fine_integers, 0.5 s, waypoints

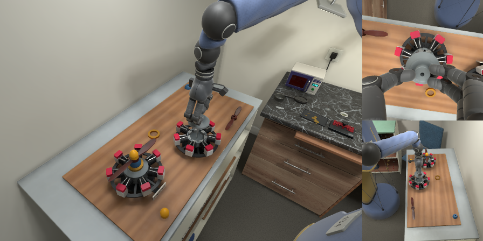R 629 -188 172, 2 -2 -100, -31 95 -3, 24, tips 0 -26 159, 15 21 160, -15 21 161. Base. Camera 249 268 672, 54 -51 -66, -66 -75 4
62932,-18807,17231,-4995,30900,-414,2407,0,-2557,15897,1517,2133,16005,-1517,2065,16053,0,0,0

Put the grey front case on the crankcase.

62900,-18857,16299,-4997,30896,-378,946,0,-1948,15638,1517,1570,15796,-1517,1561,15803,4,2,-1
